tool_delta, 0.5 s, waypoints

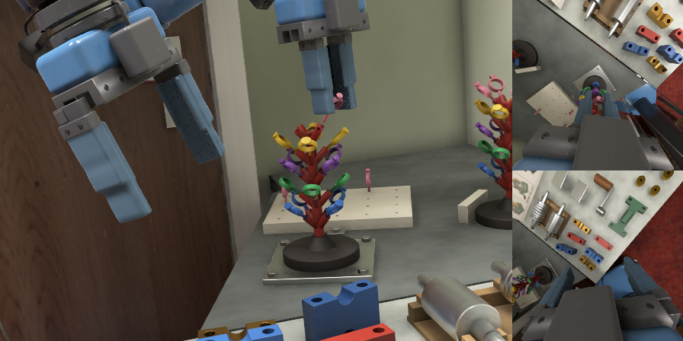R -83 137 581, 34 94 -1, -51 18 -84, 94. L 74 140 859, 5 100 -7, -82 0 -58, 22. Base. Camera 350, -3 24 97, 99 11 0

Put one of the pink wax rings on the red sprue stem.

R500500500 L495500504500500500499 B500500500
